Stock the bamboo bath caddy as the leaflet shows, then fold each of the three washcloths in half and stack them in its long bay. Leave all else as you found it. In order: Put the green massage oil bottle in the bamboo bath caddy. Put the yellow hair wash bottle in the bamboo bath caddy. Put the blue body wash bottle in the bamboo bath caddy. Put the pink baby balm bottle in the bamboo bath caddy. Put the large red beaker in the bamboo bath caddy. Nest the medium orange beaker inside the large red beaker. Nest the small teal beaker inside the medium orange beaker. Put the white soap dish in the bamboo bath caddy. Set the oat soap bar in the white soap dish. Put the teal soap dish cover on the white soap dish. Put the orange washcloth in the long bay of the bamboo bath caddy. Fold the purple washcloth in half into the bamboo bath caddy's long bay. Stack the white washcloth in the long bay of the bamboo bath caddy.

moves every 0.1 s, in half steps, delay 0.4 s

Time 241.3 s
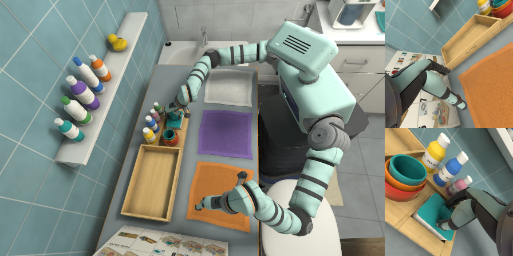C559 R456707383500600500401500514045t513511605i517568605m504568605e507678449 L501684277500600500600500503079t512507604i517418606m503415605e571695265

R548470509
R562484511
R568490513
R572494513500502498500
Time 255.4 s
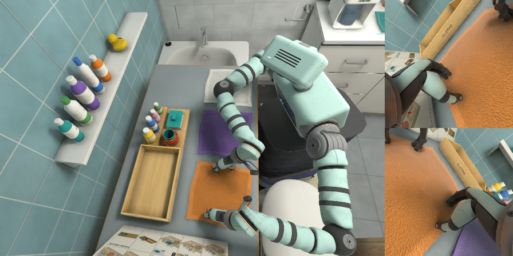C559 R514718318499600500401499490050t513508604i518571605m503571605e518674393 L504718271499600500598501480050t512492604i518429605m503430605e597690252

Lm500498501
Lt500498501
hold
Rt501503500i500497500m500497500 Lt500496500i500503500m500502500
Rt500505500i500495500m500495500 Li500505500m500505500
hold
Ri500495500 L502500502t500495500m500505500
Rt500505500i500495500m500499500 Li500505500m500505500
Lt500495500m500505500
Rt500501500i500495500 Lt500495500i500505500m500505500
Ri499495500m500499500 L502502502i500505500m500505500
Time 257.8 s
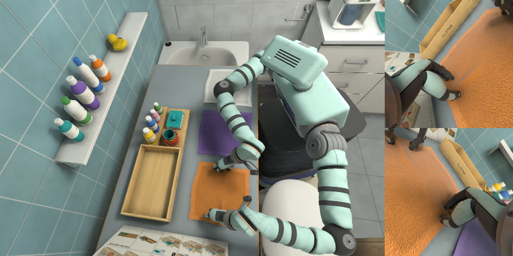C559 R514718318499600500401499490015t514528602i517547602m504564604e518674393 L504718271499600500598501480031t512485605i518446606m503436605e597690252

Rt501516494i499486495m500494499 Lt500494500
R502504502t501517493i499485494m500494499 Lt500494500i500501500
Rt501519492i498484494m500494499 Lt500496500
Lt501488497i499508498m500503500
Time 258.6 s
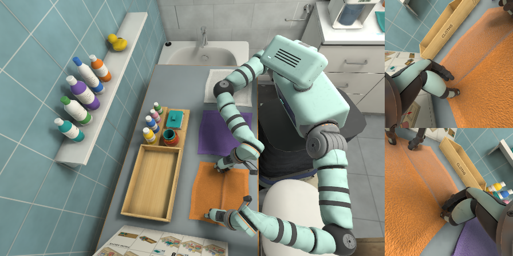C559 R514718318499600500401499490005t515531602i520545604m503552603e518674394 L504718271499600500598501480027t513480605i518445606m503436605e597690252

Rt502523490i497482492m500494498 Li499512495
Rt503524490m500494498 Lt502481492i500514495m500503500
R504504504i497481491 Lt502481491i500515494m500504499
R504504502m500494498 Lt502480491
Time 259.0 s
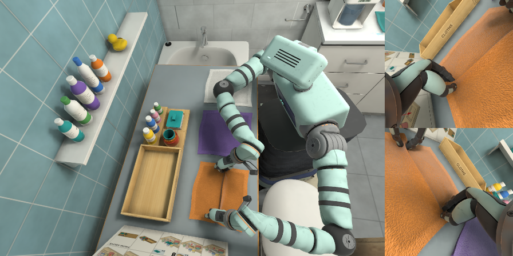C559 R513718318499600500401499490004t513530603i518543605m504549603e518674394 L504718272499600500598501480006t514468602i518454603m503444603e597690252

Rt502524489i497480490m500493497 Lt502479490i499516493m500504499
R504504502t503525489 L502500500
Li500517493
Rm500493497 Lm500503499
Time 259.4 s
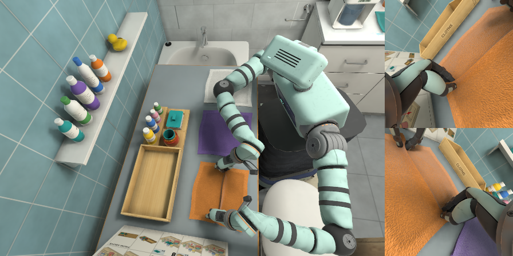C559 R514718318499600500401499490002t513531603i519543606m504548604e518673394 L504718271499600500598501480004t514467603i517453604m503447603e597690252

Lt501479490
R502502502t503525488i497479489 Li498517492
L500502500t502478490i498518492m501503499
R502504502
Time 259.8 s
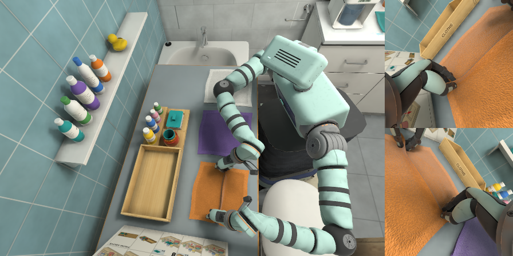C559 R514717318499600500401499490002t513531604i518543606m504548604e518673393 L504718271499600500598501480002t515466603i520454605m503449603e597690252

Rm501492497
Lt502477489i498518492m500504499
L502500502
Rt503526488
R504504502 Lt503476489i498519491
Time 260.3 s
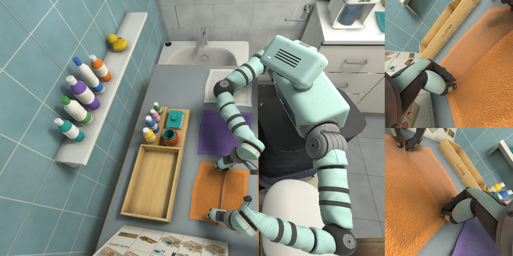C559 R514717318499600500401499490001t513531604i519543606m503548604e518673393 L504718271499600500598501480002t514467603i518454605m504450603e597690252

hold
Lt503476488m500504499
hold
Lt502475488i498520491
Lm500504498
hold
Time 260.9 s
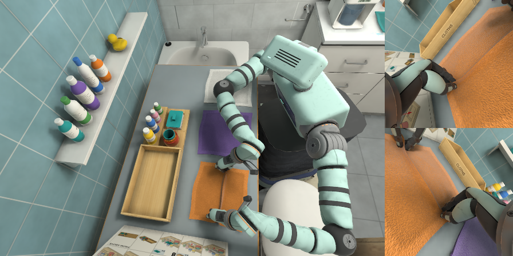C559 R514717318499600500401499490001t513531604i519543606m504547605e518673393 L504718271499600500598501480001t514467604i518455606m504451603e597690252

Li498520490m500505498
R502502502 Lt503474487
R502498502 L500498500
R504494502 L502492500
R504484502 L502482502
R502474502 L502472502
R502470504m500495498 L502468502
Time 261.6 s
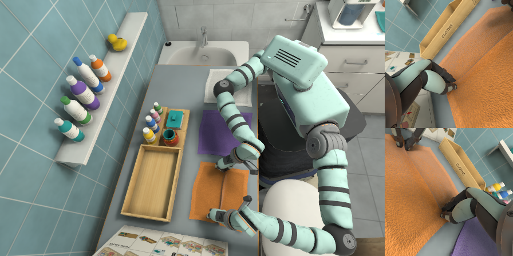C559 R514717318499600500401499490001t513531604i519543606m504547605e518673393 L504718271499600500598501480001t514467604i518455606m503452603e597690252

R502468504t505517492 L502468502
R502468504 L502468502
R502480502
Rt505517491m501494497 L502492502
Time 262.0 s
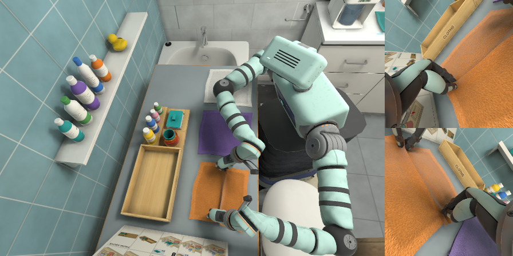C559 R514715318500600500401500490000t511540601i518536603m504544604e518671393 L504715271500600500598500480001t514467604i519455606m503453603e597688252

Ri498489494
Rt505516492i498490494
Rt504511494i499493496m500496498
R502496504t502502498i501501500m499503500
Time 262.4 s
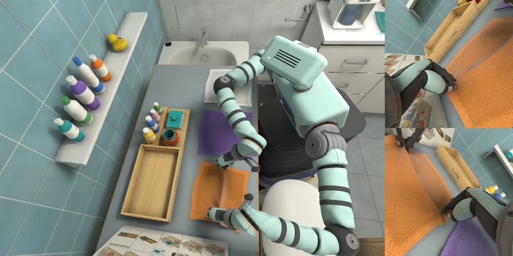C559 R514709318499600500401499490000t510541601i518536603m503544604e519667394 L504709271499600500598501480001t514467604i519455606m503453603e596685252

Rt501482503i503519504m499515502
Rt501470503i503528504m499519502
Rt501471503i503527503m500521501
Rt501480501i500516500
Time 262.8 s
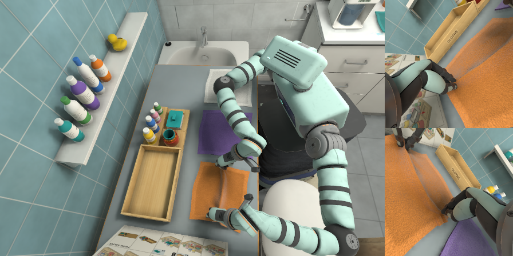C559 R514709318500600500401500490000t510541601i517537603m504545604e519667394 L504709271499600500598501480001t514467604i519455606m503453603e596685252

Ri499509498
hold
Rt501499500
Ri499501500
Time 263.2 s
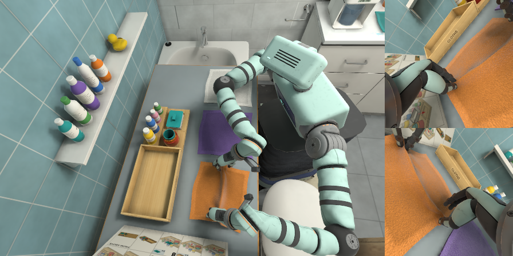C559 R514709318500600500401500490036t510515604i520563607m503565606e519667394 L504709271499600500598501480001t514467604i519455606m503453603e596685252

Rm500499500
Rm500499499
Rt501500500
Ri499499499
hold
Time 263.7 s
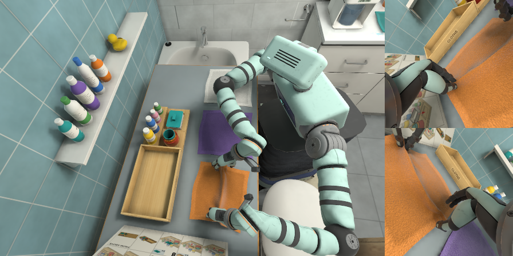C559 R514709318500600500401500490047t512510604i518569606m503569606e519667394 L504709271499600500598501480001t514467604i519455606m503453603e596685252

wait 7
R502500502
R500506500500502500500
R500512500500506500500
R500518500500506500500
R500520500500506500500
R498520500500506500500
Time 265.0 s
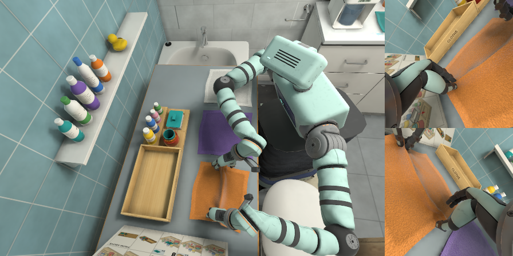C559 R514710318500600500401500490046t513510604i517568605m503569605e519667394 L504709271499600500598501480001t514467604i519455606m503453603e596685252

R498514500498506500500
R500508500
R502502502
hold
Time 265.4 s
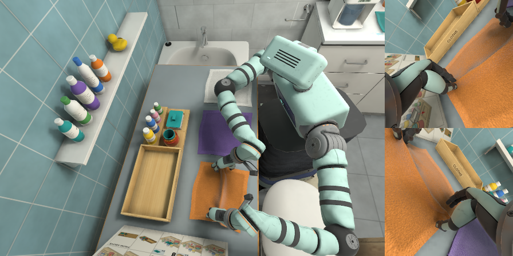C559 R513714318500600501400500495046t513510604i517568605m503569605e520670392 L504710271499600500598501480001t514467604i519455606m503453603e596685252

hold
hold
R502498502
R502502502
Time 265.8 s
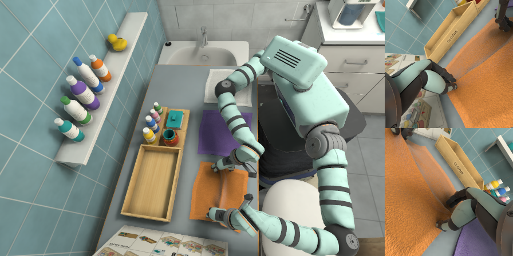C559 R513717317500600500400500497046t513510604i517568605m503569605e520671392 L504709271499600500598501480001t514467604i519455606m503453603e596685252

R502504504
R502502504
R502502502
R502504502
R502504502
R502504502i501501501m500500501
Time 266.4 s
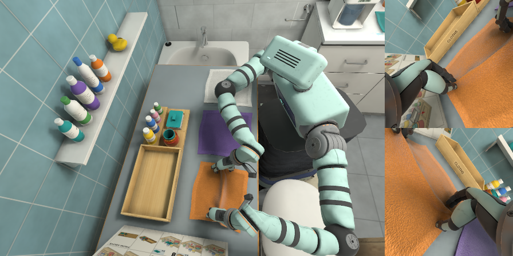C559 R513717317500600500400500497046t513510604i517568605m503569605e520672392 L504710271499600500598501480001t514467604i519455606m503453603e596685252

Rt500501501
hold
hold
hold
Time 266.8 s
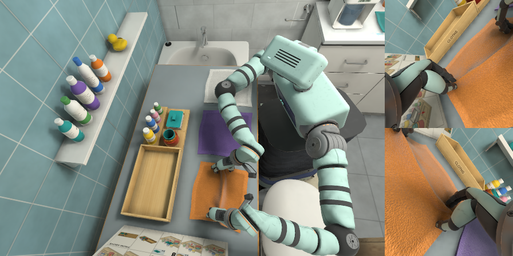C559 R513718317500600500400500497046t513510604i517568605m503569605e520672392 L504709271499600500598501480001t514467604i519455606m503453603e596685252

Rm501500500
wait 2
R502502502
Rt500500499
hold
Ri501502499
hold
Rt500503500i500498499m500497500
Rt500506500i500495500m500495500
R502502502
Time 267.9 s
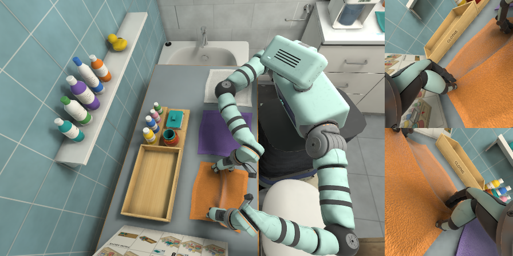C559 R513718317500600500400500497046t513510604i518568606m504569605e520672392 L504709271499600500598501480001t514467604i519455606m503453603e596685252

Ri500495500
Ri500495500m500499500
R502504502
Rt500505500i500495500
R502502502t500501500
hold
Ri500495500
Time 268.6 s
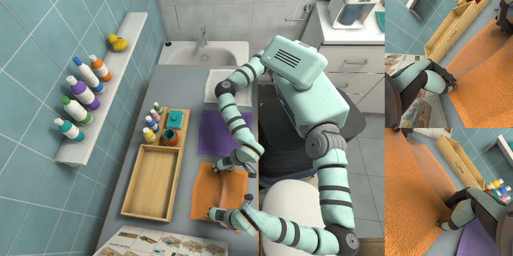C559 R513718317500600500400500497042t513511604i518565605m503568605e520672392 L504709271499600500598501480001t514467604i519455606m503453603e596685252

Rt500501500
Ri500495500
Ri500499500
Rt500507500i500495499m500498500
Rt501512499i500492499m500496500
Rt501515498i500490498m500495499
Rt501515498i499490498m500495499
Rt501512498i499491498m500494499
Rt500509498i500492498m500494499
R504502504t500507499m500494500
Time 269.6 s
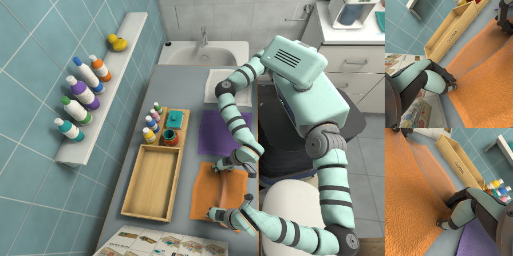C559 R513718317500600500400500497037t513514604i518561605m503567605e520672392 L504709271499600500598501480001t514467604i519455606m503453603e596685252

Rt500506499i500494499m500495500
Rt500505499m500495500
R502504502t500506499i500495500m500495500
Ri500495499m500494499
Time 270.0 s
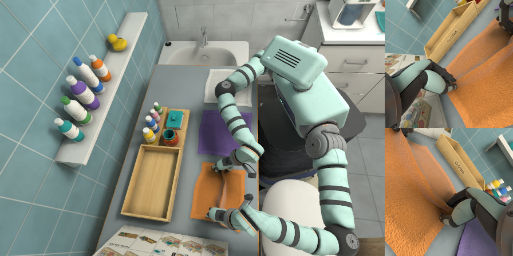C559 R513718317500600500400500497019t513526603i517553604m503562604e520672392 L504709271499600500598501480001t514467604i519455606m503453603e596685252

R504502502t500506498i500495499
Rt500506498i500494498m500494499
Ri500494499
hold
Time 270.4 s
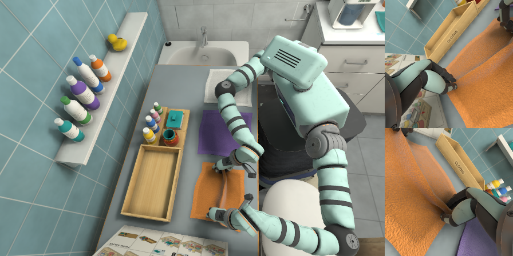C559 R513718317499600500400499497013t513529603i518550604m503559604e520672392 L504709271499600500598501480001t514467604i519455606m503453603e596685252

Rm500496500
Rt501505499
Ri499494498m500497500
Rt500506499m500496499
Ri499493498
Rt501506498
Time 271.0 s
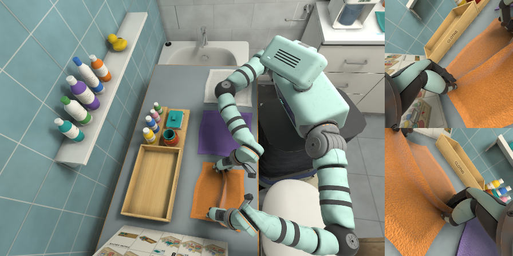C559 R512718317499600500400499497008t513531602i518549604m503555604e520672392 L504709271499600500598501480001t514467604i519455606m503453603e596685252

Rt501506498m500496499
Ri500492498
Rt501506498
Rt501507498
Ri500492497m500497500
Rt501509497i500491496 Lt502475488i497519491
R506500504t501510496i499490496m500496499 L502496502t502477490i497518492m500502499
R506494504 L502494502t501479491i497517493
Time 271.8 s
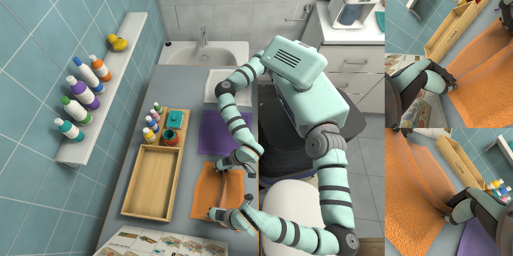C559 R512718317499600500400499497006t513532603i517548605m503552604e520672392 L504709271499600500598501480001t514467604i519455606m503453603e596685252

R504484504t501510497 L502490502t501480491i497516493m500501499
R504472504 L502488502t501480492m501501500
R502468504i500489496 L502486502t501481492i496515494
R502466504m501498499 L502486502m500503500
R500466504t501510496m501497499e502496498 L502484502m500503499
R500466504 L502480502500500502500t502481493
